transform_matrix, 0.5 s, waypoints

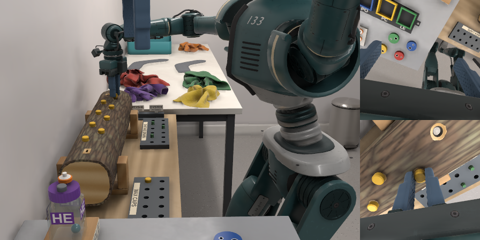R 435 -454 169, 1 0 -100, -55 -84 -1, 17. L 416 347 482, 0 0 -100, 6 -100 0, 110. Base. Camera 465 975 571, -17 -93 -34, -98 18 0
right matrix: 0.838 -0.546 0.010 0.435 -0.546 -0.838 0.003 -0.454 0.007 -0.008 -1.000 0.169; gripper: 0.017
left matrix: 0.998 0.063 0.004 0.416 0.063 -0.998 0.000 0.347 0.004 0.000 -1.000 0.482; gripper: 0.110
base: 0.000 0.000 0.000

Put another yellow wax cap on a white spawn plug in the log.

right matrix: 0.838 -0.546 0.012 0.435 -0.546 -0.838 0.003 -0.454 0.008 -0.009 -1.000 0.162; gripper: 0.032
left matrix: 0.998 0.063 0.004 0.416 0.063 -0.998 0.000 0.347 0.004 0.001 -1.000 0.482
